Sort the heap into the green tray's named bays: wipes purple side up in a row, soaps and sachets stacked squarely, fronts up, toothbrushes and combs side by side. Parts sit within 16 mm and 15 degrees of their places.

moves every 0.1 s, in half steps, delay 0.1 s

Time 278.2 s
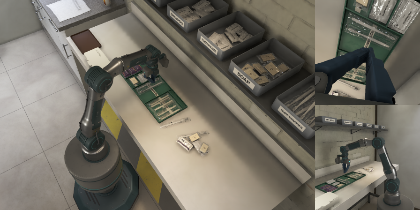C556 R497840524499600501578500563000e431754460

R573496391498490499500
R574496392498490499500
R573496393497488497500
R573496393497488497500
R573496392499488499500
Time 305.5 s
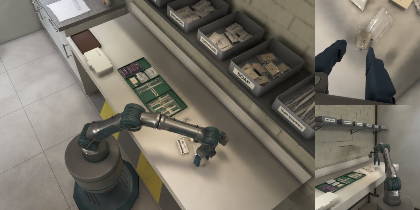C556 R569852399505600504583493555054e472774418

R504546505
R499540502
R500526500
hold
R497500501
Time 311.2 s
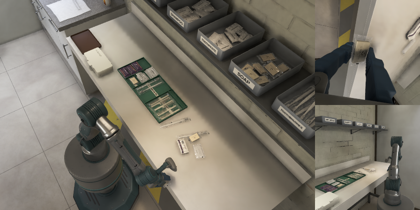C556 R515862376543586528573449546033e430753412

hold
hold
R499498502
R499500502497498501500
hold
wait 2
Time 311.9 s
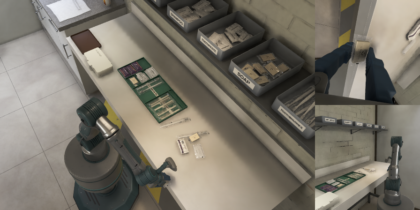C556 R515862376542587527573450547033e430753412

R499500502500500500490
R499500502500500500490
R499500502500500500490
R499500502500500500477
hold
hold
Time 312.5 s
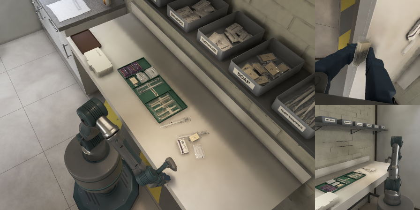C556 R515862376542587527573450547023e430753412

hold
hold
hold
hold
R503468507493502507500
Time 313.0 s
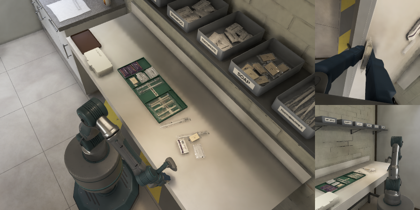C556 R515862376542587527573450547009e430753412

R510438518488500518500
R514416548485500523500
R516424575486500522500
R499448600491500513500
R479476613
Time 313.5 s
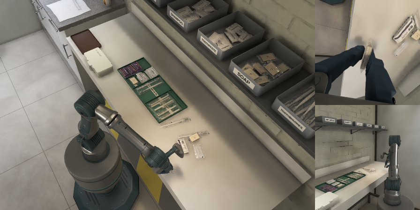C556 R519847387528595517579468552009e426750421

R463494619
R459498619
R459500619
R461502620
R459502621
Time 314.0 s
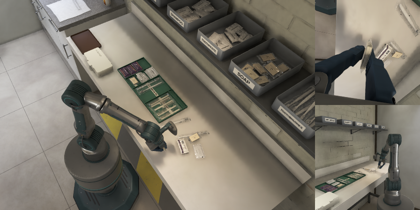C556 R510845417527595516580469552009e410748432

R458502620
R459500619
R459502619
R461502620506500499500
R460502622
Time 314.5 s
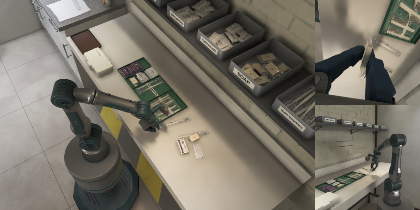C556 R501846448527595515580469552009e396748434

R458500621
R458500621
R460502619
R460502619
R460502619504498500500
